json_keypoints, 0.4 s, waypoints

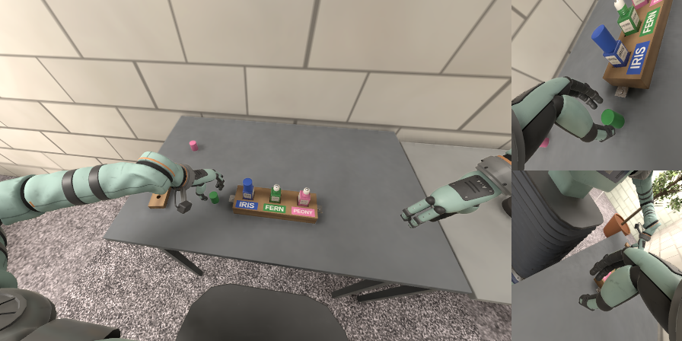R 327 -289 172, 0 1 -100, -25 97 1, 34, tips 12 16 105, 20 62 105, 5 63 105. L 406 188 51, 0 0 -100, -84 55 0, 39, tips 12 -14 104, 20 -65 105, 5 -65 105. Base. Head 8 45. Camera 130 11 525, 61 10 -78, 14 -99 -2
{"right": {"points": [326.4, -289.8, 292.3, 333.6, -315.2, 172.1, 320.1, -262.6, 172.4], "thumb": [12.3, 15.7, 104.5], "index": [20.0, 62.4, 105.4], "middle": [5.5, 62.8, 105.2]}, "left": {"points": [405.4, 187.8, 170.7, 381.0, 203.9, 50.7, 430.4, 171.4, 50.8], "thumb": [12.3, -13.6, 104.2], "index": [20.1, -65.3, 105.2], "middle": [5.4, -65.4, 105.0]}, "base": [0.0, 0.0, 0.000], "head": [0.138, 0.787]}

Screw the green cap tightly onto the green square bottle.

{"right": {"points": [326.5, -289.7, 292.3, 333.6, -315.2, 172.1, 320.2, -262.6, 172.4], "thumb": [12.4, 15.8, 104.6], "middle": [5.4, 62.5, 105.1]}, "left": {"points": [405.5, 188.1, 151.7, 385.7, 201.2, 31.6, 425.9, 174.7, 31.7], "thumb": [13.3, -19.7, 103.7], "index": [20.1, -60.4, 104.7], "middle": [5.3, -57.7, 104.9]}}
